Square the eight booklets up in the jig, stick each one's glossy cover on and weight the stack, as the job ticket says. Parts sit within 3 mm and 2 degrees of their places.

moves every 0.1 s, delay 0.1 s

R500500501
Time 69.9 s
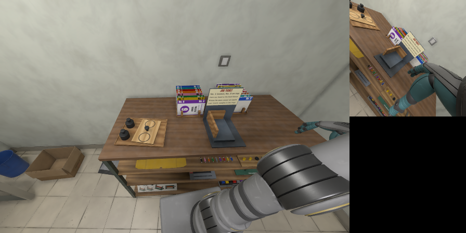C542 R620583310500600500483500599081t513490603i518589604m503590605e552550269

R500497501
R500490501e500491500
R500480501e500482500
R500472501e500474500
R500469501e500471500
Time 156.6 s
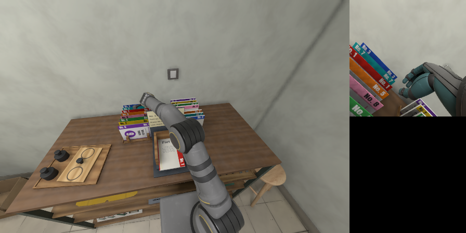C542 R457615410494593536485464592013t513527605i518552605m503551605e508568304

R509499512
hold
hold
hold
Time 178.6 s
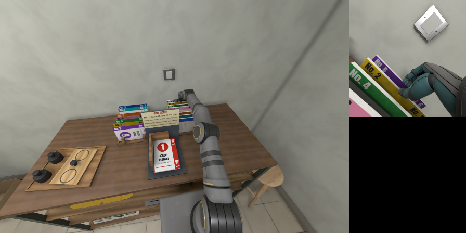C542 R511630444495595530485469594013t513526604i518552605m504552605e532593328

R501515500
hold
hold
Rt499500501
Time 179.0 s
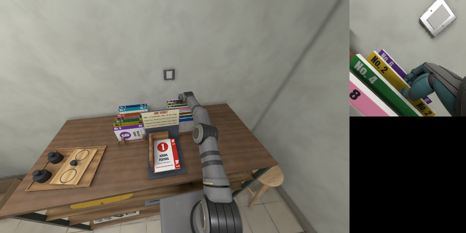C542 R511635444495596529485471594012t513527604i518552605m504552605e532595328

R500501500t499499501
hold
Rt500502500i500497500m500498500
Rt500505500i500495500m500496500
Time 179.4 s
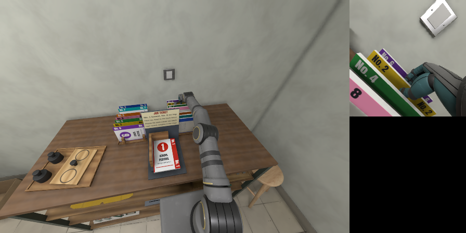C542 R511635444495596529485471594012t513528605i518552605m504552605e532595328

Rt500506500i500495500m500495500
Rt500501500i500494500m500495500
Rt500500499i500494500m500495500
Rt500504499i500496500m500499500
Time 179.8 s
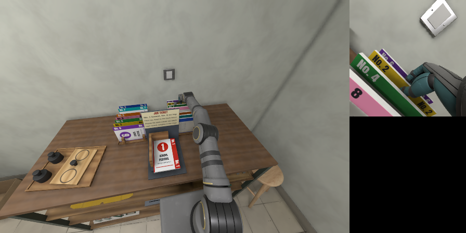C542 R511635444495596529485471594005t513529605i518547606m503547606e532595329

Rt502521492i499490495m500496497
Rt505535483i498482489m500492495
R501498500501500500500t507542473i498475483m501488492
R501488500504500500500t506540475m501487493
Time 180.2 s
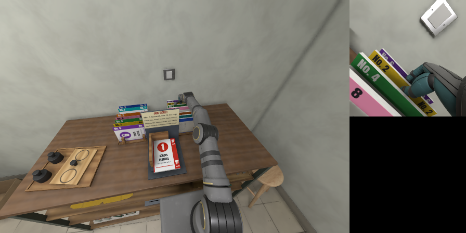C542 R511636444495596529485471595001t513532604i518545605m503546605e532595328

R501476500507500501500t506538475
R501461499511500502500
R501448497512500502500m497487492
R505437492509502502500
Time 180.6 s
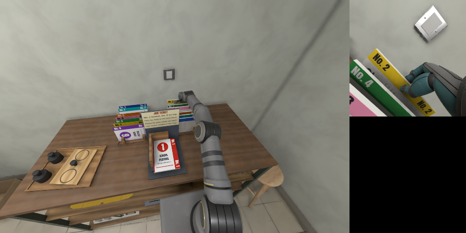C542 R511628444494593536485464592001t514533604i518546605m508547605e533590327

R509430486504504501500
R515425476498508500500
R521424467494511499500
R525432461490513499500
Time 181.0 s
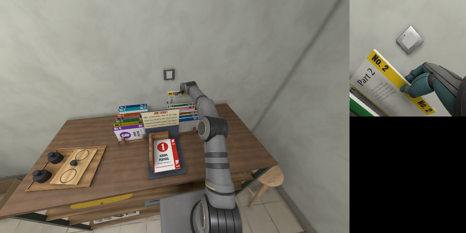C542 R514607439496592539490460591000t514533604i518546605m508546605e534577320

R527443458487515500500t506537476i497475485m497486492
R530460456483517501500
R533473453480519501500
R536486450477520503500m502487493
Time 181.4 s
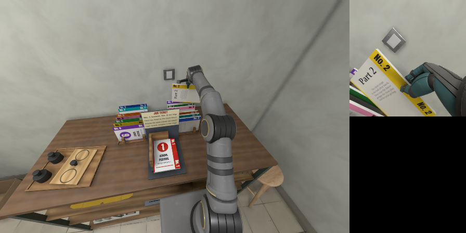C542 R523590426501596526506474596000t513533604i518546605m501546604e533567312

R538496447476522504500m503489495
R539505444475522506500
R539511443474522507500m499487493
R537517442474522509500m503489494
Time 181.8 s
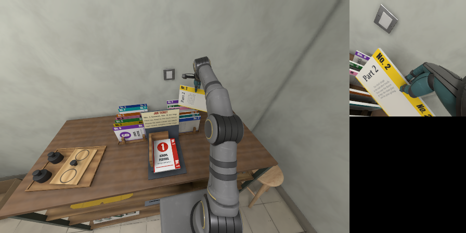C542 R534589408499600502529499596000t514533604i518546605m501545604e534562307

R534521443474522510500
R529526444475522512500t504538476m499488493e514491486
R524530446475522514500
R517535448476522515500
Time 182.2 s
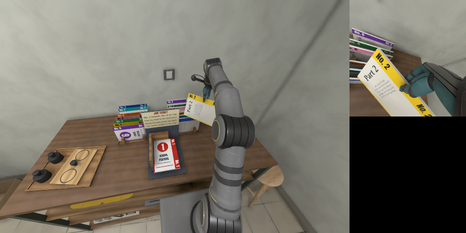C542 R544595390485596477549528583000t515533604i518546605m506545605e537558301

R509538450477521517500
R500541452478521518500
R493542454479521519500
R486544456481521520500
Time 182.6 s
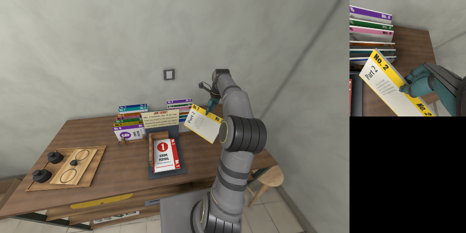C542 R546607373461583461558555560000t515532605i518545605m507545604e540556297

R479544458482521521500
R473545460483520523500
R468545463484520524500
R463545466486520524500
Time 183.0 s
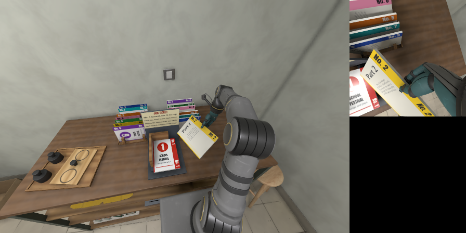C542 R538621360434563459553578534000t515532605i518545605m507545604e542554293

R460545468487521525500
R458545470489521525500
R457545472491521525500
R459543476493520524500
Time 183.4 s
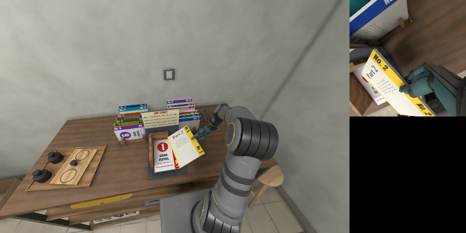C542 R525635350412537469534593513000t514532605i518544605m507545604e543554292

R462539480494517522500
R469530486496514517500t504539474i497477486m497488492
R477522491497510513500
R486513495
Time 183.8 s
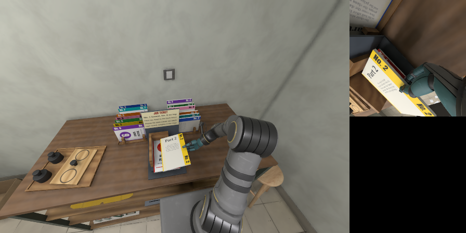C542 R512646345402514485513599502000t514532605i518544605m505545604e546556295

R493507498500503504500m500490495
hold
hold
Rm498488494
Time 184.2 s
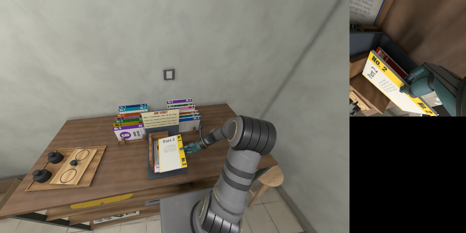C542 R510648344401509489509600501000t513532605i518544604m506545604e547557297

hold
R500500501
R496502507500500497500t506540474i497478487m497487492
R493505514500499494500
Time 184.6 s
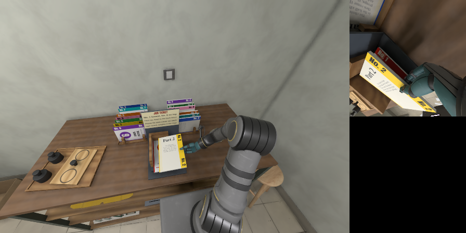C542 R510648344401509489509600502000t513532605i518544604m507545604e547557297

R491509517501499492500
R492513515501499491500m501490496
R495518510501500491500m502492496
R497522505501500491500
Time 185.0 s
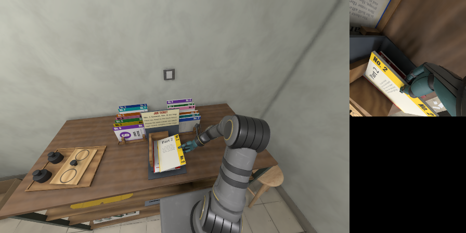C542 R507652349402518487518598502000t513532605i518544604m503545604e545558299

R499524502501500491500m501490495
R500522500501500492500
R500516500501500494500
Rt507538475i497475485m501488493
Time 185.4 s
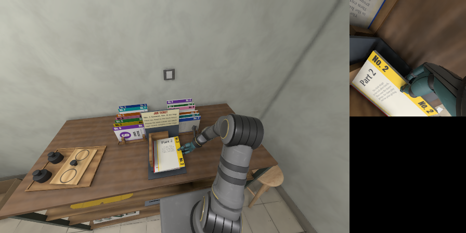C542 R507659349404527488526596503000t513533604i518546605m503547605e544560303

R500504500
hold
hold
hold
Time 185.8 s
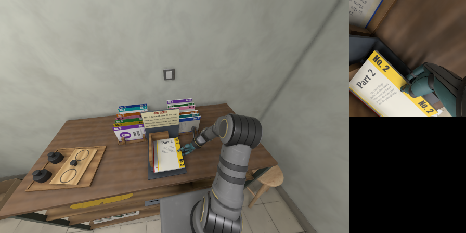C542 R507661349405529488528596504000t512534604i518546605m501547605e544560303

Rt505529484i498480489m503490495
Rt501511496i499493497m501497498
Rt500499500i500501500m499500500
Ri500501500m499501500
Rt500498500i500501500m499501500
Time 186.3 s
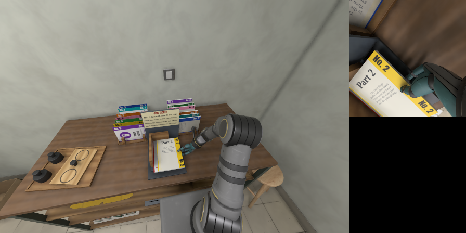C542 R507661349405529488528596504004t512532604i518548606m501548605e544560303

Rt500498500i500502500m500502500
Rt500495499i500504499m500504499
Rt501495500m501504500
Rt501497500i500502500m502502500
Rm502500500
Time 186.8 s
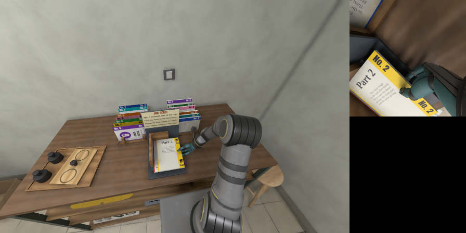C542 R507661349405529488529596504012t512528604i518552605m501552605e544560303

R501499500
R507500501
R514500502
R519500503
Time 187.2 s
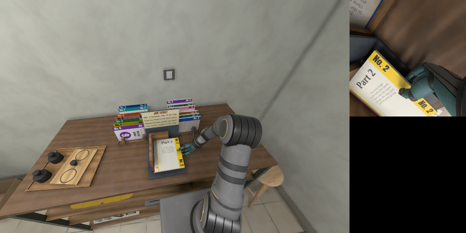C542 R507661349405529488529596504013t513526604i518552605m503552605e544560303

R520498502
R516495497500498499500
R510491492500497498500
R502491490500496498500
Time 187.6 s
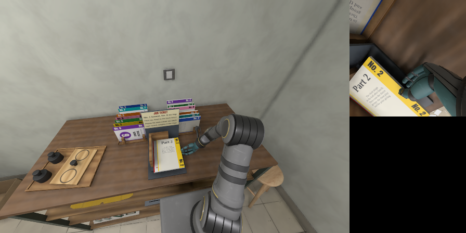C542 R513661350405529488529596504013t513526604i518552605m503552605e545560303

R495493491
R489496494
R484498497
R482499498
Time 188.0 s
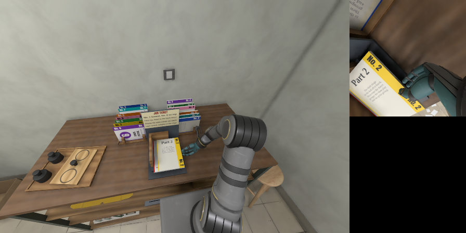C542 R512658347406531485530595505013t513526604i518552605m503552605e544558300

R481499500
R485499502
R488500504
R493500504
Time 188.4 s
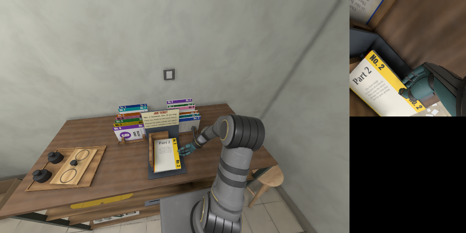C542 R507658346406531484530595505013t513526604i518552605m503552605e542558300

R496500503i500499500
hold
hold
Rm501499500
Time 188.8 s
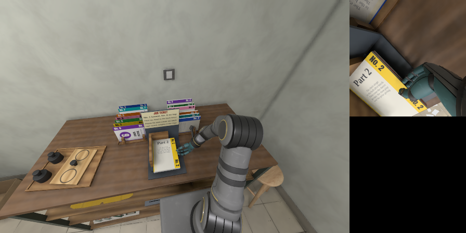C542 R505658347406531484530595505013t513526604i518552606m503552605e542558301

hold
R500500500
R506499501
R511496502
R515487503m500500501
R514476503
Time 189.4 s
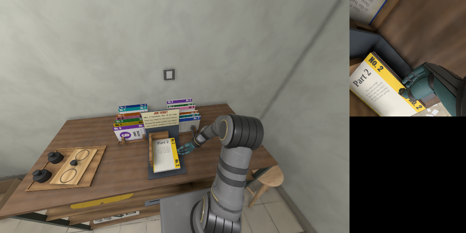C542 R507657348406531484530595505012t513526604i518552606m504551605e542558301

R508467502500498499500
R501463502501496497500
R490465503502492493500m500500499
R479468504503489490500
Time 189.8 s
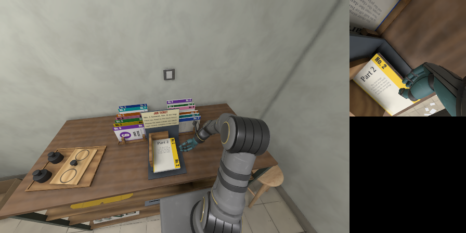C542 R509648348407533482532595506013t513526604i518551606m504552606e541555296

R465472505504484486500
R453475505505480482500
R444478505508477480500
R439480505510476479500
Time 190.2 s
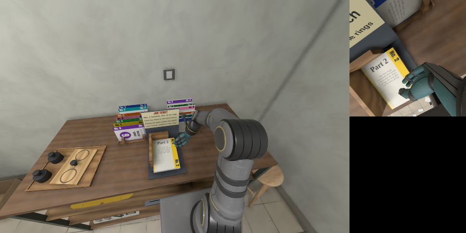C542 R499639349418548469545588517013t513526604i518551606m504552605e535552291

R437482505512475479500
R436484505514475480500
R436485505515474481500
R436486505516474482500
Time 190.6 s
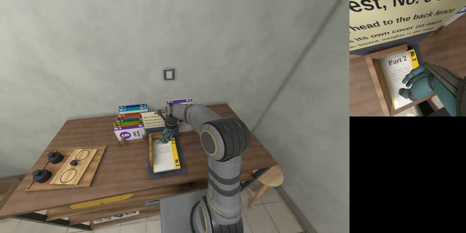C542 R480635350442569456555572542013t513526604i518551606m504552605e528553292

R436487506518474484500
R437488507519475485500
R438489509520475487500
R441489512521475488500
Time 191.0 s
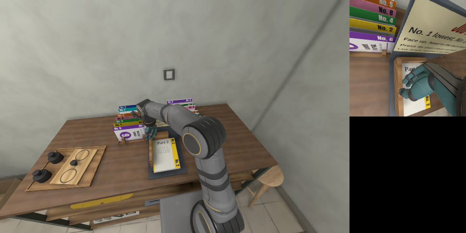C542 R460631352469586458551552569013t513526604i518551606m504552605e517557296

R445490517521474489500
R449490523522473491500
R455491530522473493500
R460491537523473494500
